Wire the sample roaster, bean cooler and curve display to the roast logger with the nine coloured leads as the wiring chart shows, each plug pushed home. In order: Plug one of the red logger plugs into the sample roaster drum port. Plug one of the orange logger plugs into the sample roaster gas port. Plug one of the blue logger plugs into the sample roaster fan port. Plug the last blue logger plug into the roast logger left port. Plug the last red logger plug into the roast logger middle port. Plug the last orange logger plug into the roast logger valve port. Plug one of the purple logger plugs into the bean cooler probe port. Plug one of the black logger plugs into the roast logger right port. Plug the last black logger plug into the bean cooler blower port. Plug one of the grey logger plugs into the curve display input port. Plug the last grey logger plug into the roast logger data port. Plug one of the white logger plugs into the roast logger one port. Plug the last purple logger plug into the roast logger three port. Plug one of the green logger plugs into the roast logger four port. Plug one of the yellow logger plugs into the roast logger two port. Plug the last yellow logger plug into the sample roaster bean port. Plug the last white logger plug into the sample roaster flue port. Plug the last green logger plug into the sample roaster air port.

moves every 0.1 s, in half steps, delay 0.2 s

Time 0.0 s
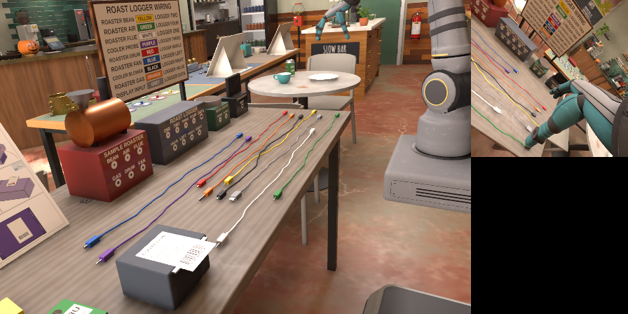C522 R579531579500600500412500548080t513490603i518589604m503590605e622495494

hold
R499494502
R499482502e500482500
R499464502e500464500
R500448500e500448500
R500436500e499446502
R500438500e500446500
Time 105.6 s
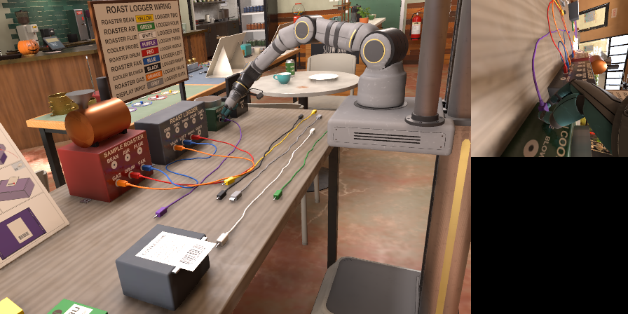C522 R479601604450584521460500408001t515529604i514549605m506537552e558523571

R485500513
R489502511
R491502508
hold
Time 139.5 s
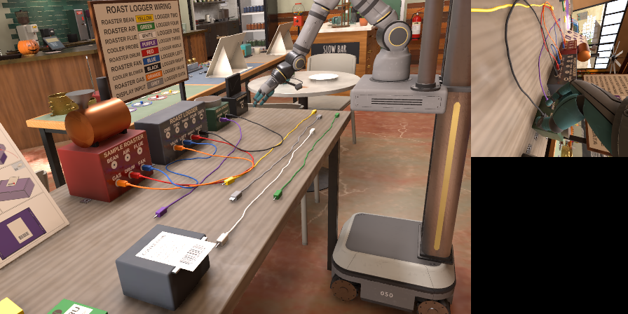C522 R519591609454580538429493430017t513519604i513560606m505537561e599486606

R576502493500550500500
R570502491500548500500
R567502491500548497500
R564502491500548497500
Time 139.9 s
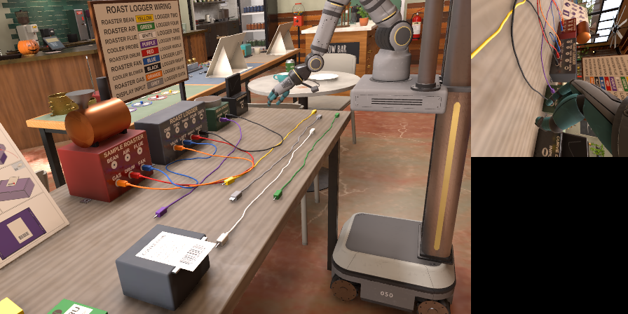C522 R533592608466580549413492452017t513519604i513560606m505537562e605483596

R562502492500548497500
R559502492500548497500
R558502494498550496500
R558502494498550496500
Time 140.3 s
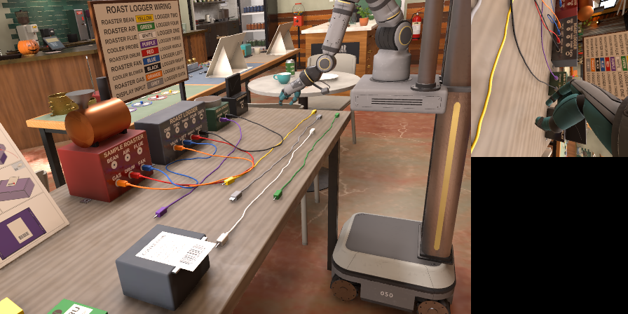C522 R544592607481581556403493477017t513519604i513560606m505537562e609482590

R558502494498548496500e517500475
R555502494498548496500
R554502496496548495500
R552504495496548495500
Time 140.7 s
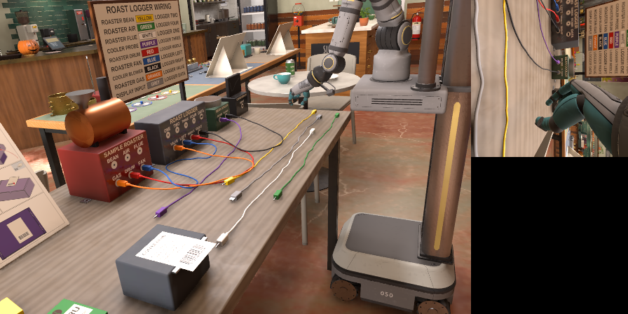C522 R555592606499581558400495505017t513519604i513560606m505537562e612482586

R551502496498546493500
R545502497499540494500
R537502498499534494500
R528502499500526497500
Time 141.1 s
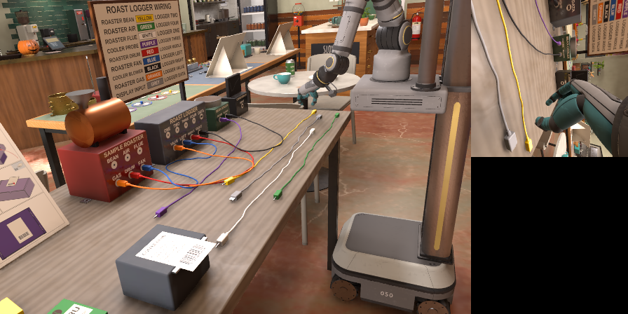C522 R564593604516582555405498531017t513519604i513560606m505537562e613482585

R520500500498518499500
hold
hold
hold
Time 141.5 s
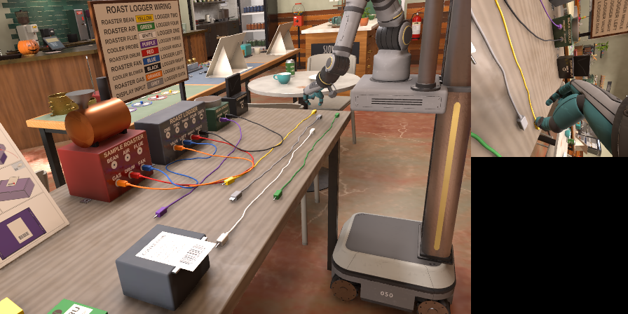C522 R569593604525582551411500545017t513519604i513560606m505537562e612482585

R499500502
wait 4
R499500504
hold
hold
hold
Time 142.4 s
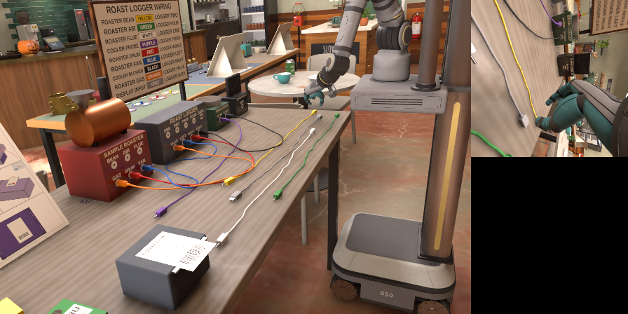C522 R569593604526582551411500545017t513519604i513560606m505537562e612482585

R504512511500502500500
R510526520
R516544532501506498500
R520556540501506498500
R521560541500506500500
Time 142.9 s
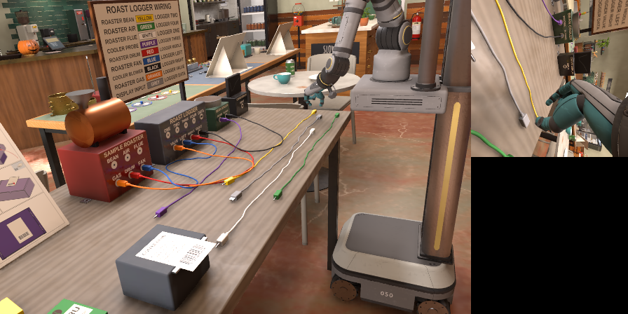C522 R570596606526582551411500546017t513519604i513560606m505537562e610484583

R519556537500504500500e469538471
R514546528e475534473
R510536520e481528478
R506522512e488518486
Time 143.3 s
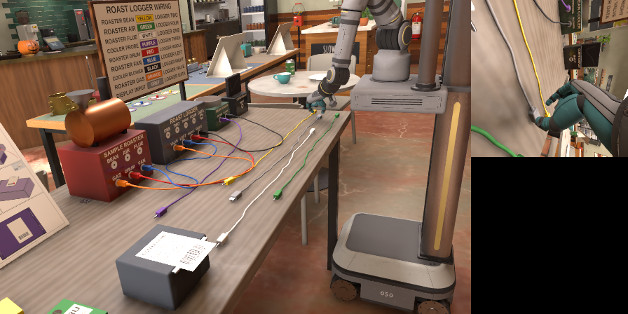C522 R573605612528582550413500549017t513519604i513560606m505537562e604491579

hold
hold
hold
hold
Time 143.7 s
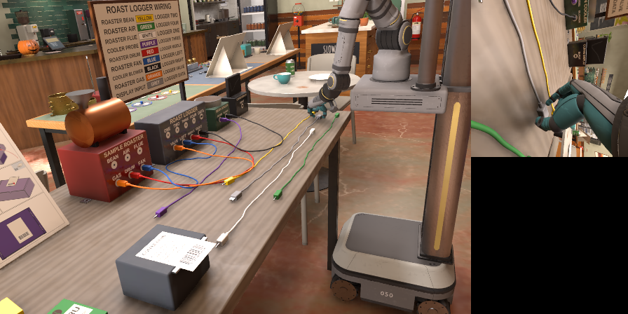C522 R574609614528582550413500549017t513519604i513560606m505537562e603493577

R499502502t499504500i500494499
hold
R499504502i500494500
Rt500504500i500496500
Ri500496500
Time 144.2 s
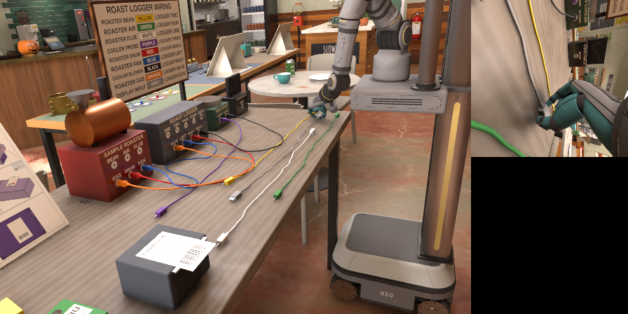C522 R574610614528582550413500549011t512522604i513555605m505537562e602493577

R500498503t500503500i500495500
R500496503t500504500
R500494503t500503499i500497499
R502482501t501508498i501493497m500500498
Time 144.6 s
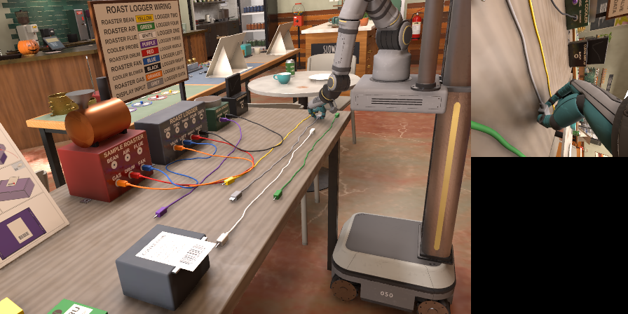C522 R574609614528582550413500549008t513524605i513552606m505537562e602493577

R499464502t501512496i502488495m500500497
R498440503t501512496
R492424507500496500500t501513496i502488496m500500497
R475422516500486500500
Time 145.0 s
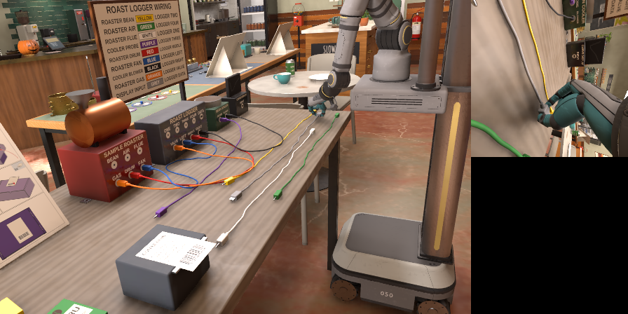C522 R574605614528582550413500549006t513525604i513551605m505537560e605489580

R452430529500476500500m500500497
R431454540500464500500
R419478546500458500500
R416496547500454500500m500500498
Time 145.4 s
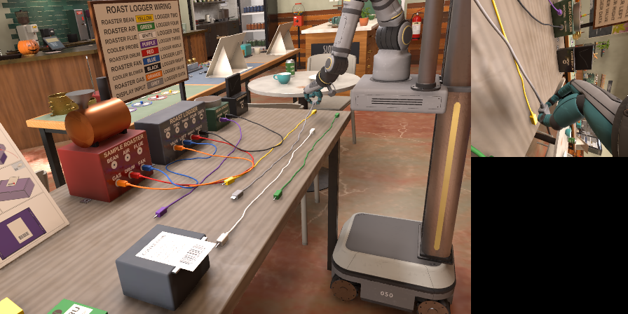C522 R567593617522582553408500539006t513525604i513551605m505537557e612481589

R420502545500452500500
R427502542500452500500
R437502540500452500500m500500498
R442504536500452500500
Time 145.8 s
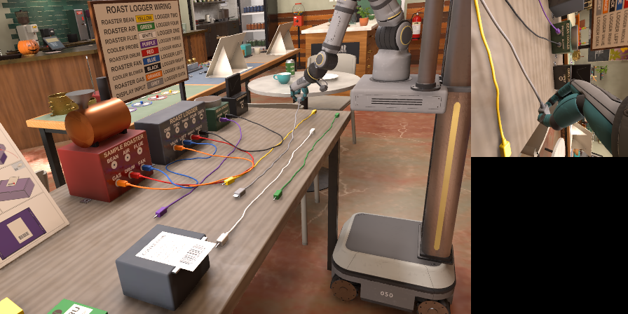C522 R553592625508582557401500513006t513525604i513551605m505537555e609481592

R446504534499452502500
R450504529499452502500
R452502529497452500500
R457502527498452499500
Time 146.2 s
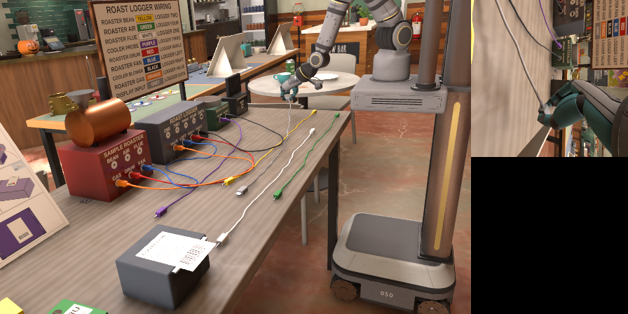C522 R543593631492581557401500486006t513525604i513551605m506537554e605482599

R459502527498452499500
R461502525499452502500
R461502525499452502500
R462502526497452500500
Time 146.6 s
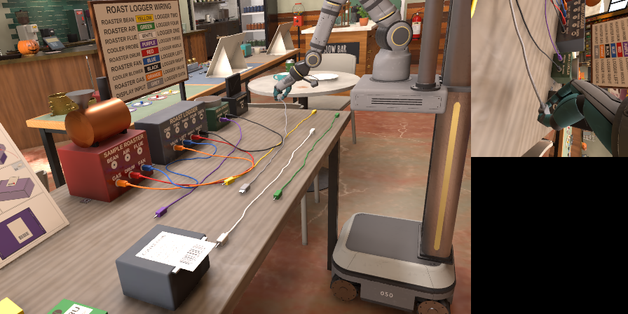C522 R536593635477582553409501459006t513525604i513551605m506537553e603483609

R463502525497452500500
R463502525497452500500
R463502525499452502500
R462502526500452500500
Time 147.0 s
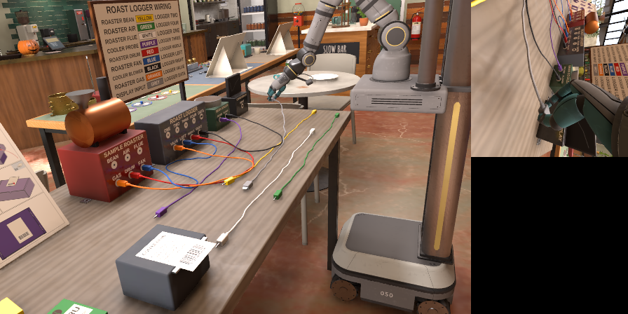C522 R529593638463582544423500436006t513525604i513551605m506537553e601486621

R462502526500452500500
R458506528500452500500
R456512532500456500500
R450526532500466500500
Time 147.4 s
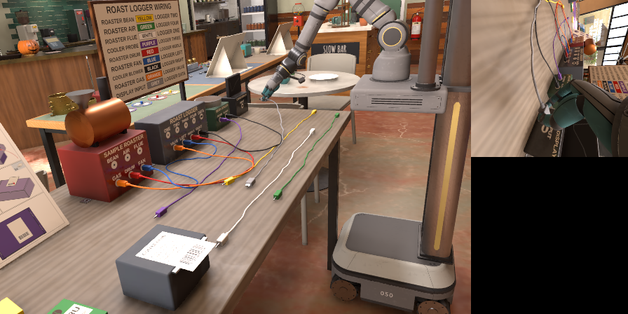C522 R522594642452582532443500418006t513526604i513551605m506537553e599491630

R446538531501480498500
R451538525500490500500
R460532520500496500500
R476518512
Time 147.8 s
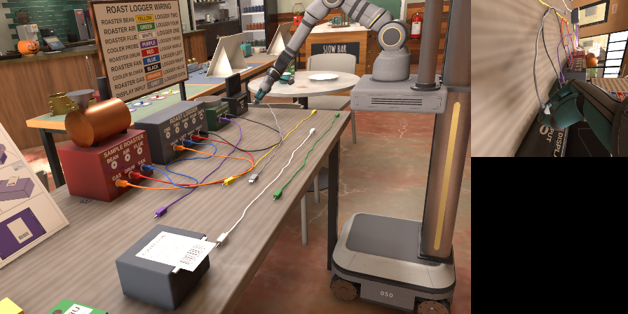C522 R513599647449582525456500410006t513526604i513551605m506537553e593502634

hold
hold
hold
hold
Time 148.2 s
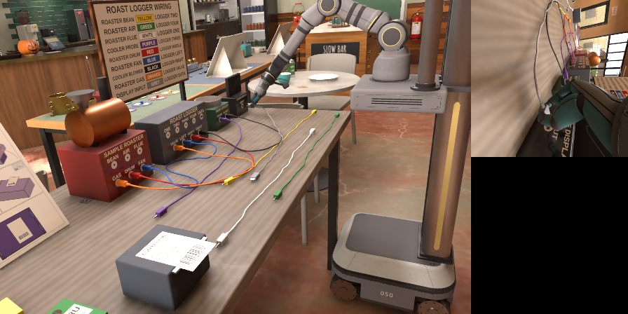C522 R510601648448582524457500410006t513526604i513551605m506537553e590505635

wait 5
R490500503
R481500505
R476500509
R477500510
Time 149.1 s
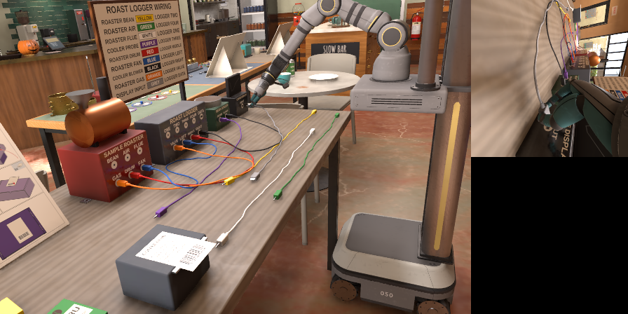C522 R509601649448582525457500410006t513526604i513551605m506537553e590506635

R484498508
R488500506
R492500507
R492500507
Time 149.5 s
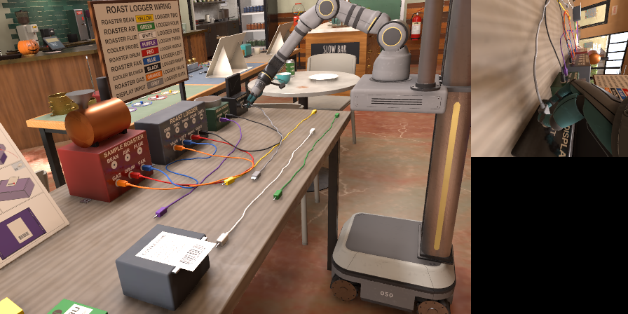C522 R505601650448582525457500410006t513526604i513551605m506537553e588509635

R495498506
hold
hold
R495498506500496500500t501515495i503485494
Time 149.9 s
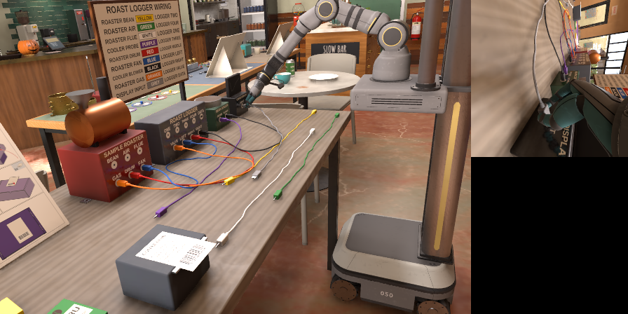C522 R504601651448582524457500410006t513526604i513551605m506537553e588509635

R493498510500490500500t502524491i504477490
R491500511500486500500t502526489i504475488
R490500513500486500500
R489500514i504475487m500501499
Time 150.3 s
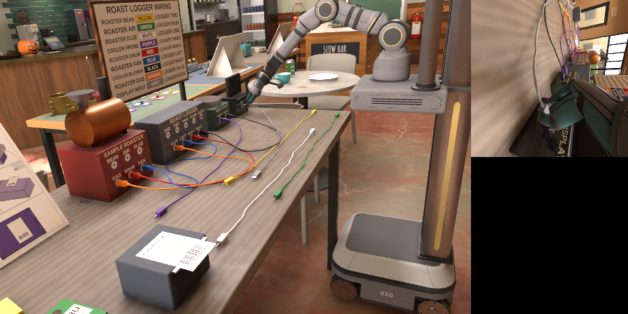C522 R504601651448582523460500408005t514526604i514551605m506537553e588511635

R489500514
R486500515
R485500516
R483500515
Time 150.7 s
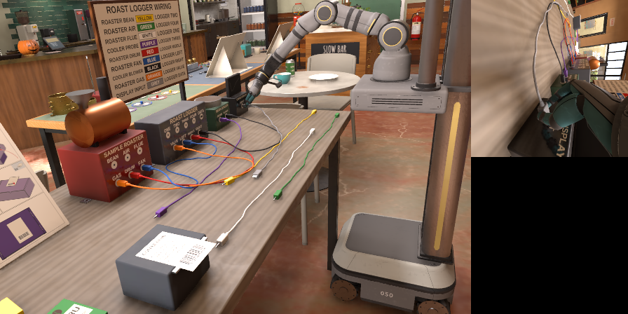C522 R504601652447582519465500406005t515527604i513551605m506538553e587513636

R485502513t499523490
R485500513
R482500514
R485500516t500523490
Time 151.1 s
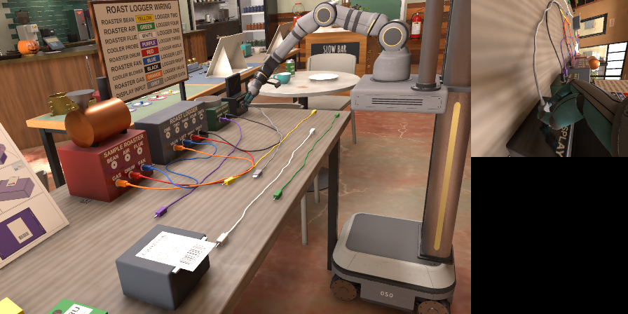C522 R502601652447582519465500406004t516528603i513552605m506538553e586514636

R487500517
R491500516
R494500511
hold
